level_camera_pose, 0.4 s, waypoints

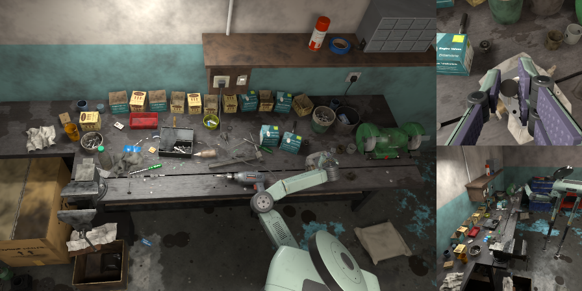R 679 1525 989, 22 62 76, 96 1 -28, 18. Base. Camera 1757, 6 83 56, 100 -7 0
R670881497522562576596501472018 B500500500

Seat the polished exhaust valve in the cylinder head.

R681894509524564573595500468013
